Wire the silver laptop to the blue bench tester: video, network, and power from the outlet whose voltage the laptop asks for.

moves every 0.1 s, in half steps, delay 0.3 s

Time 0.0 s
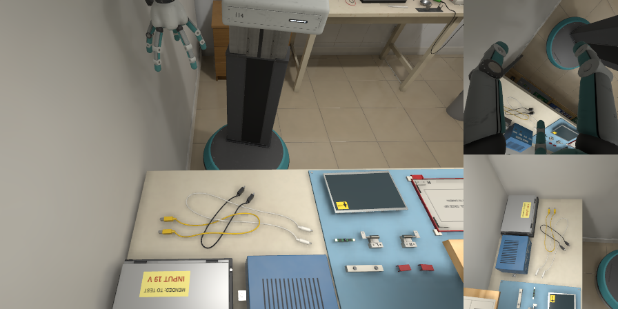C556 R457604416500600500598500480158t500410647i585472647m553573647r447573647l415472647e510464454

hold
R514504486501500497500t500504500i496501500m498497500r502497500l504501500
R537510466502502495500t500507500i493502500m496494500r504494500l507502500
R559514445505504490500t500510500i491503500m494492500r506492500l509503500
R575518431508510487500t500510500i491503500m494492500r506492500l509503500
R581520424510516488500t500508500i490503500m494492500r506492500l510503500
R582522422513520489500t500506500i490503500m494492500r506492500l510503500
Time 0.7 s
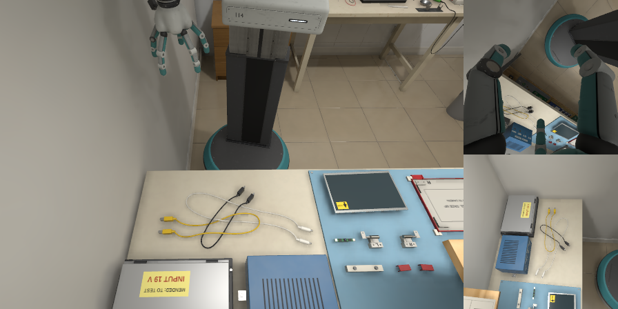C556 R462606411503600502598498479152t500416647i580474647m549568647r451568647l420474647e510464452

R584522421513526489500t500505500i490504500m494491500r506491500l510504500
R584522421516530490500t500506500i490504500m494491500r506491500l510504500
R584520421516534492500t500507500i490504500m494491500r506491500l510504500
R584520421518536496500t500507500i490503500m493491500r507491500l510503500
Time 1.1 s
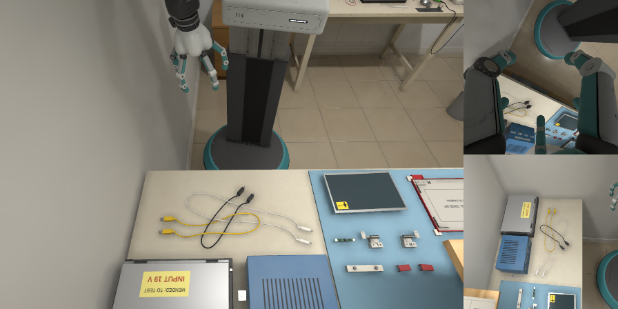C556 R480611395511599510594492467128t500426647i568478647m542558647r458558647l432478647e508467441

R583522423518538498500t500508500i489503500m493491500r507491500l511503500
R583522423516538498500t500508500i490503500m494492500r506492500l510503500
R585520423517536500500t500509500i495501500m497496500r503496500l505501500
R585520423515536501500t500509500i497501500m498497500r502497500l503501500
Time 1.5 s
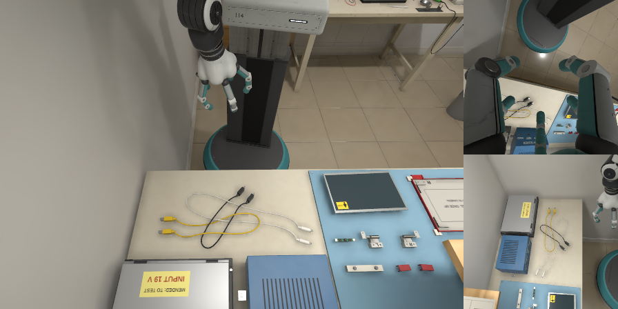C556 R498615378518596519582496443105t500435647i556482647m534547647r466547647l444482647e508473425

R582520422513532502500t500504500
R580520422511528502500t500505500
R575518431508522504500t500504499i494502499m496495499r504495499l506502499
R564516443505516502500t500513497i482506495m489485495r511485495l518506495
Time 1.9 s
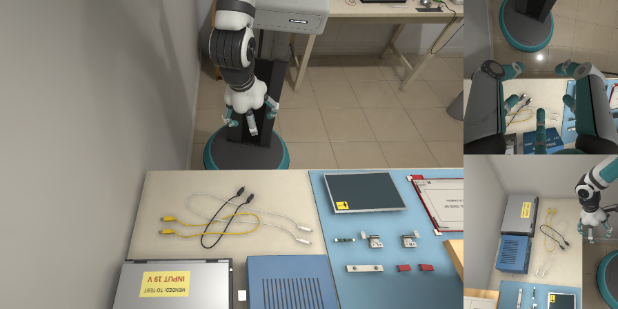C556 R517620361523594526564505424088t500446647i549484647m530541647r470541647l451484647e513481410

R541510462503510501500t500501500i499500500m500500499r500500499l501500500
R516502486t500498501i506498501m504505501r496505501l494498501
R502498499497502499500
Rr497504501
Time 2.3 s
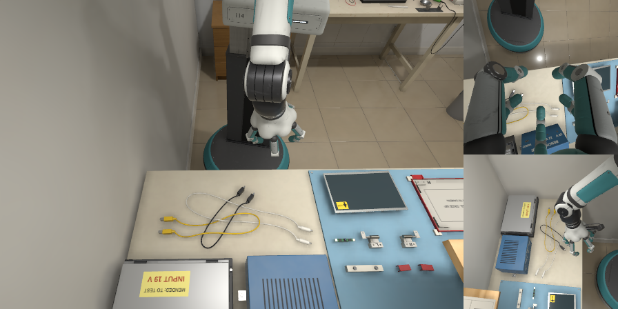C556 R532624347524593529553512416068t500454645i538487645m524532645r476532645l462487645e520490399

hold
B503496500
B512486500
B522474500
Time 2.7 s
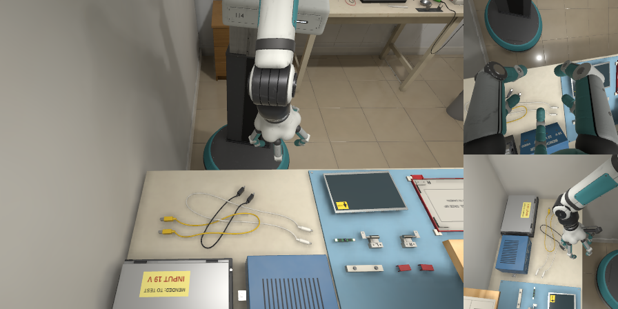C556 R533624346525593528551512415083t500450647i547485647m529540647r471540647l453484647e521491398

B526468500
B523471500
B515482500
R509496507
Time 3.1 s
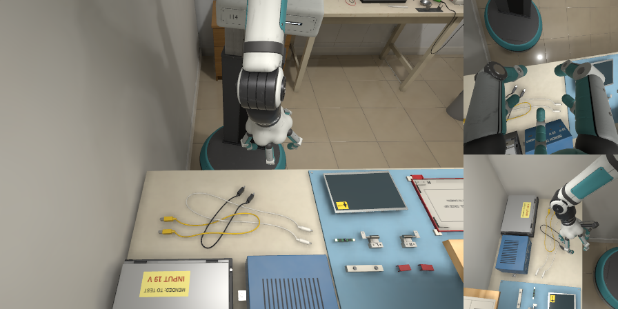C556 R525624342524593528552512415083t500450647i548484647m529540647r471540647l453484647e514491394

hold
hold
hold
hold
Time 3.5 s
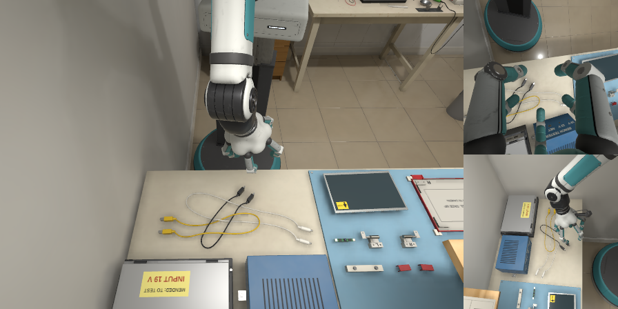C556 R516624337525593528552512415083t500450647i548484647m529540647r471540647l452484647e505491390

hold
hold
hold
hold
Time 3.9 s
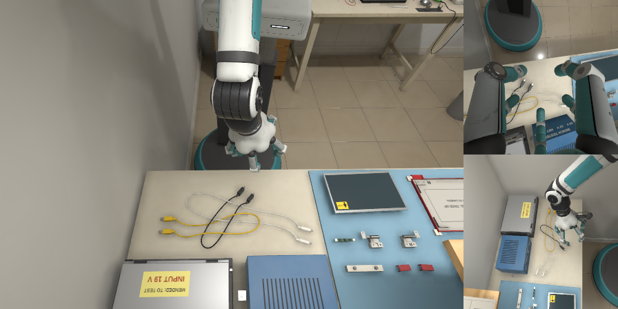C556 R518624338525593528552512415083t500450647i548484647m529540647r471540647l452484647e505491390

hold
R487522494506500498500t500504500i497501500m498497500r502497500l503501500
R477550483511502494500t500508500i493502500m496494500r504494500l507502500
R467578474516502490500t500510500i490503500m494492500r506492500l510503500
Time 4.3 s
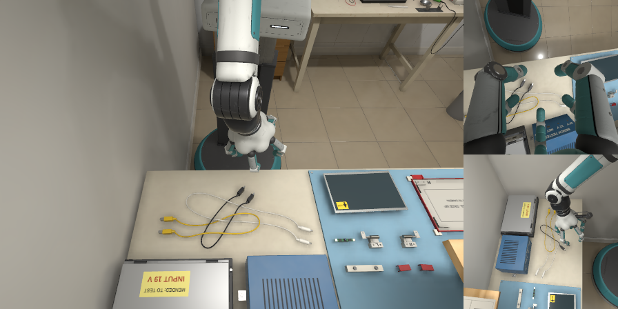C556 R518624338525593528552512415083t500450647i548484647m529540647r471540647l452484647e505491390

R461590469519502487500t500511500i489504500m493491500r507491500l511504500
R459596468518500485500t500511500i489504500m493491500r507491500l511504500
R459594470515500484500t500511500i489504500m493491500r507491500l511504500
R460592472512500485500t500508500i489504500m493490500r507490500l511504500
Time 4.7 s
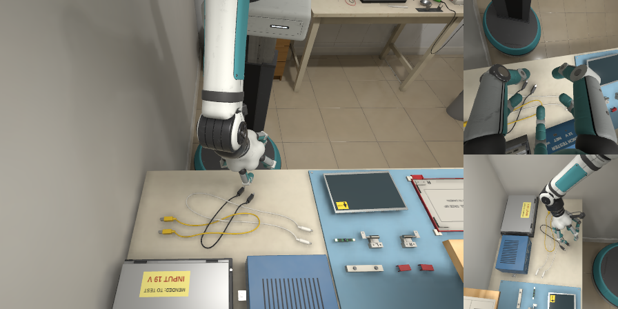C556 R513637333530588536552517416067t500459647i540487647m525534647r475534647l460487647e502502381

R463588473506500487500t500506500i495502500m497496500r503496500l505502500
R471578479503500490500t500504500i495502500m497496500r503496500l505502500
R480564486500500494500t500509496i489503495m493490495r507491495l511503495
R489538493t500502500i498500500m499499500r501499500l502500500
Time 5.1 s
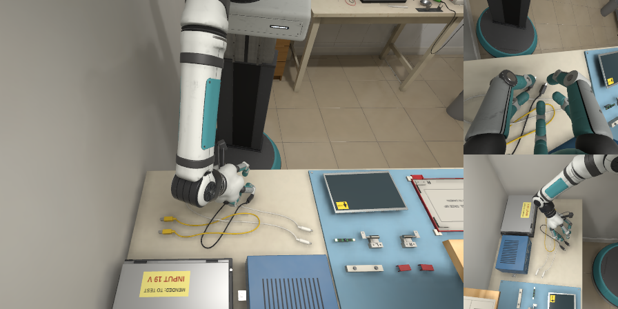C556 R504657327539580546554521418041t500471647i528491647m517523647r483523647l472491647e494531370

Ri500500501m500500501r500500501l500500501
Ri503499502m502503502l497499502
hold
hold
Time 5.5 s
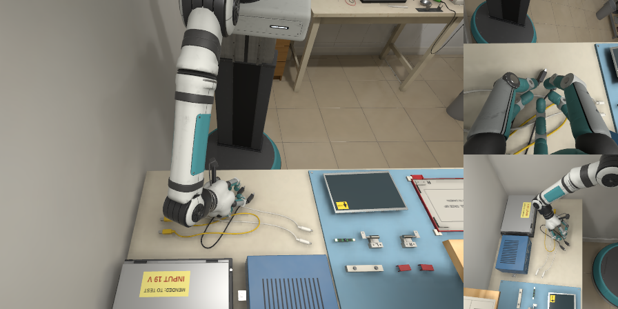C556 R501669324542577547555519419029t500477646i522493645m513518645r487519645l478493645e490551368

hold
hold
R499496503
hold
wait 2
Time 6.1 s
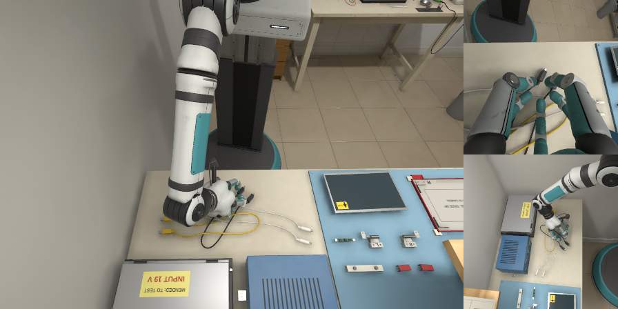C556 R501668324542578547555519419033t500475647i523492647m515520647r486520647l476492647e490550368

R512506517501498502500
R527514528504496505500
R534518535505496507500
R530518532504496505500
R518524521
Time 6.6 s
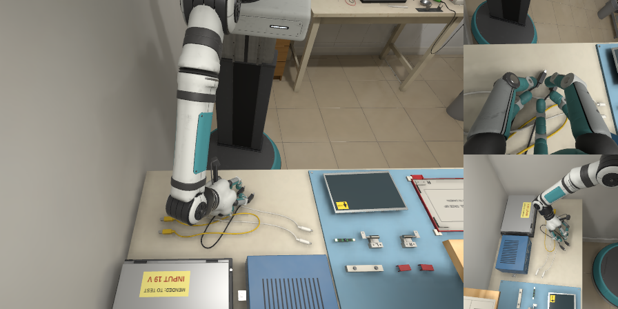C556 R503669326541578548555520419033t500475647i523492647m515520647r486520647l476492647e491549368

R505528509501498502500
R496524501
R493514498
R493510498r498501500
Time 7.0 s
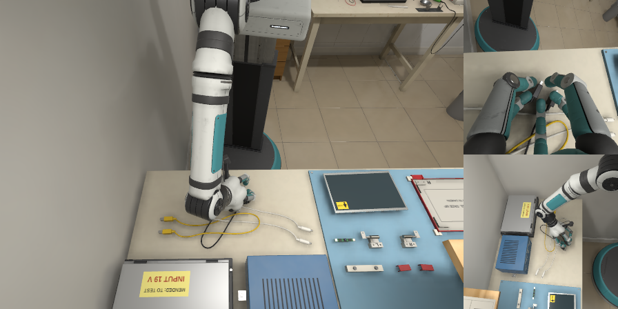C556 R508674331537578550557524421033t500475647i524492647m515520647r486520647l476492647e495549367

R494508500r495501501
R496506499t500503499i498501500m499500500r496499501l500501500
Rt500506500i495502500m496497500r498496502l503502501
Rt500509500i492503500m495494500r499494502l506504501
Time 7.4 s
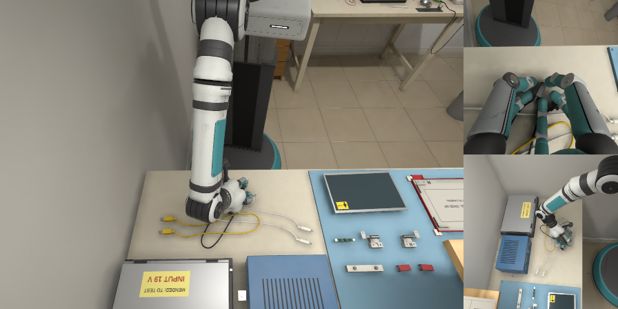C556 R507677330537578550557524421030t500475647i524492647m515519646r491518645l478492646e495553367

Rt500510500i490503500m493492500r499495502l508505501
Rt500506500i494502500m497496500r499496501l504503500
Rt500504500i499500499m497496500r498500500l499501499
Rt500504498i491502496m498497498r502494498l506503497
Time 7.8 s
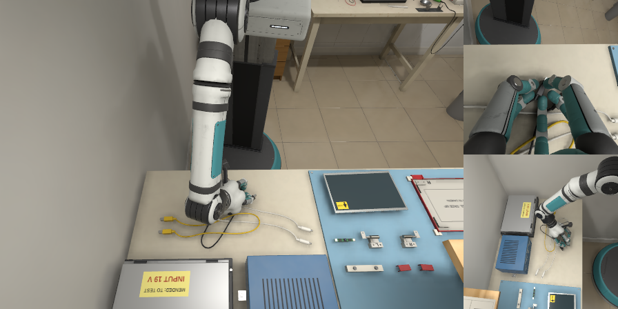C556 R507678329537578550557524421019t500483647i519494647m511515647r493514646l483493647e495554367

Rt500507496i487503494m495493496r505491495l511504495
hold
hold
R500500506m496496497
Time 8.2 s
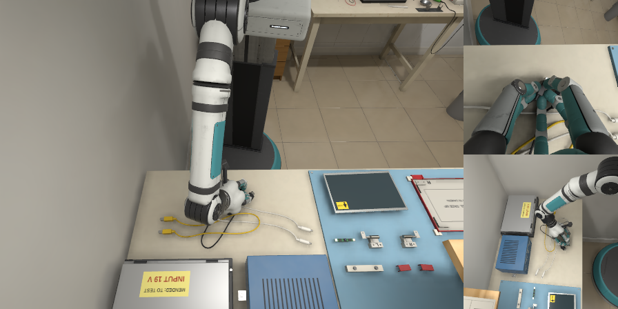C556 R507678329537578551557524421011t500487647i519495648m508510646r493513647l484494647e495555367

R499498504
R499498504
R499494504
R499488504t500506497i489503495m495494496r504490495l510505495
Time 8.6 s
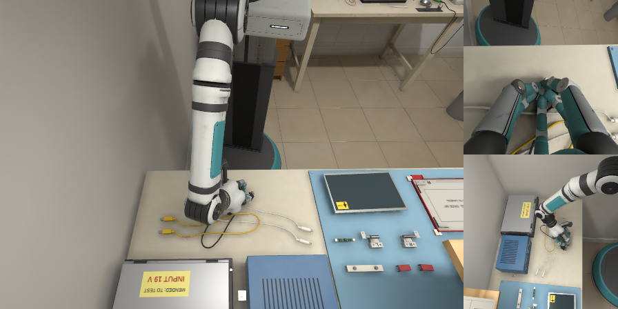C556 R507677329537578551557524421010t500488646i516495647m508510646r494513647l486494647e495554367

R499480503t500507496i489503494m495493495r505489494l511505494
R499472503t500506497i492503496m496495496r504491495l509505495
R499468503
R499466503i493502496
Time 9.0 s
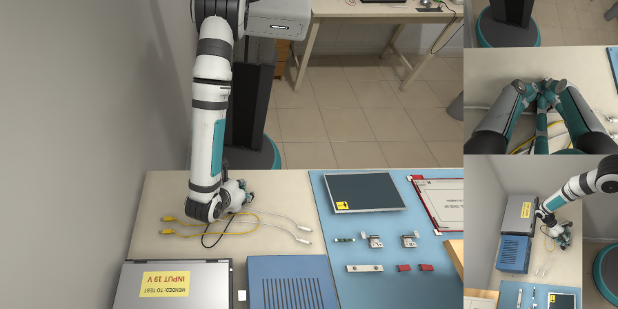C556 R507676330537578551557524421010t500488646i512496646m507510646r494513647l487494647e495553367

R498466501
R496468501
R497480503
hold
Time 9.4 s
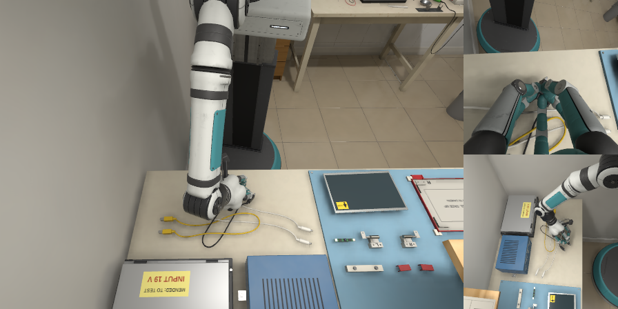C556 R507669330537578550557524421009t500488646i511497645m508510646r494513646l487494647e495546367

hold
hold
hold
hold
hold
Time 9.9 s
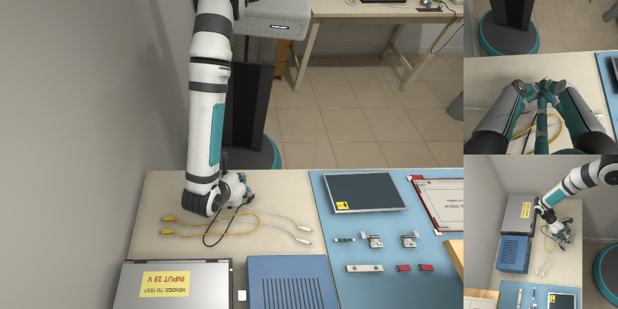C556 R507666330537578550557524421009t500488646i511497645m508510646r494513646l487494647e495543367

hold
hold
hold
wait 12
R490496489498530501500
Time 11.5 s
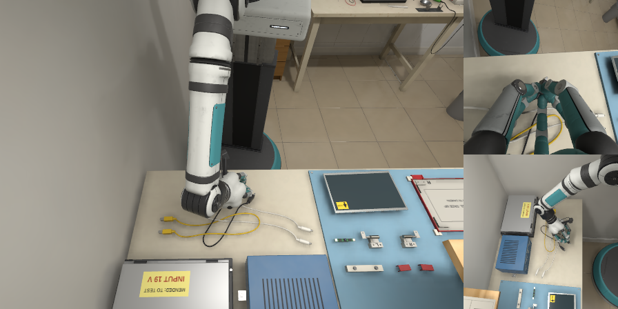C556 R507666330537578551557524421009t500488646i510497645m508510646r494513646l488494647e495543367

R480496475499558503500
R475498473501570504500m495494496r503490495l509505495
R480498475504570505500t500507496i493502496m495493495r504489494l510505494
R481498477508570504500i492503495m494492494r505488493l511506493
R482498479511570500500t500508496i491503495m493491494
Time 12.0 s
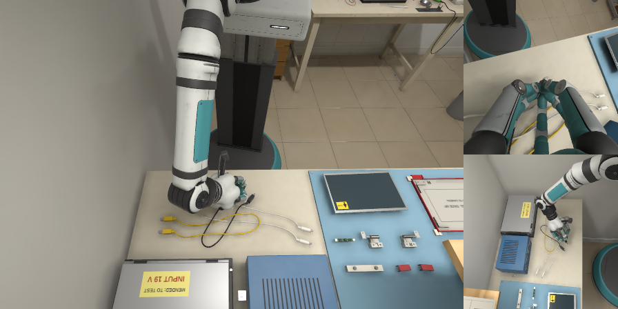C556 R505666326548579539533525409009t500488646i510497645m508510646r494513646l488494647e491541368

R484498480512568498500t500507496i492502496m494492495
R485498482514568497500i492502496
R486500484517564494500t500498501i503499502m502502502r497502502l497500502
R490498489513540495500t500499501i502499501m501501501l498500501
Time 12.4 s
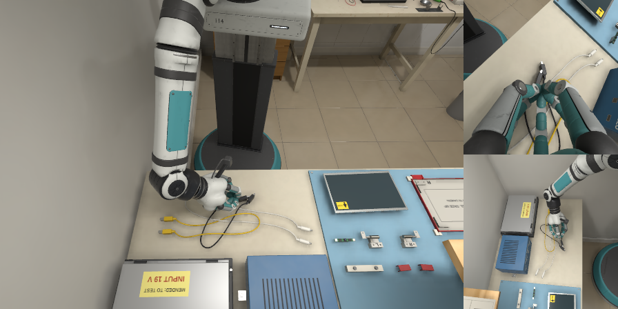C556 R501666320561578515483532407003t500491645i509497644m506509644r496508644l492496644e483538371

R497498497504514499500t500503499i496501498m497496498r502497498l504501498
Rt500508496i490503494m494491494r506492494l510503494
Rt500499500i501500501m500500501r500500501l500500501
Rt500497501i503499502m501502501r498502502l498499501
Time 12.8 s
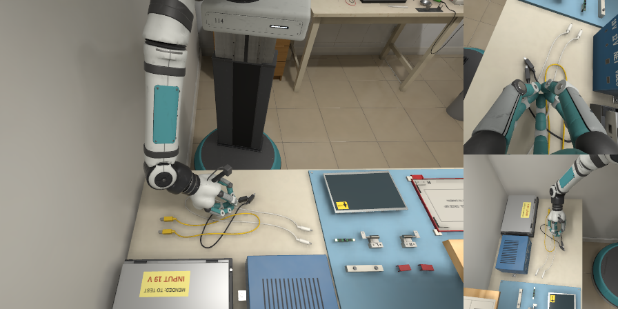C556 R499666316565576500452541423008t500488647i511496646m508510646r493510646l488496646e479536373

R500496506493480498500t500494501i506498502m503504501r496505502l495498501
R500494511482454496500t500492500i508497500m504506500r495506500l493498500
R498494511476436494500t500490500i510497500m506508500r494508500l490497500
R498496511476432492500t500491500i509497500m506508500r495508500l491497500
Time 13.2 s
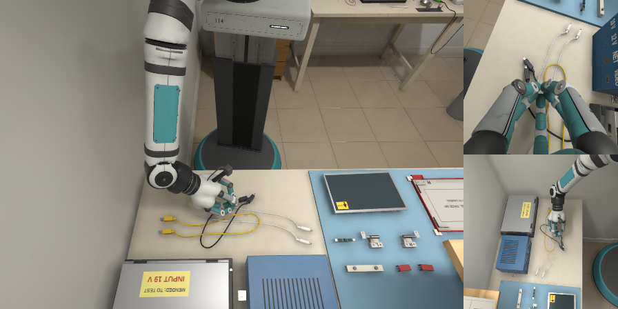C556 R499666316565576500453540421010t500487647i512496647m508511647r493510647l488496647e479536373

R500504513480442492500t500495500m504505500
R503514514485454493500r498503500
R502512510492472495500
R499504504497488499500
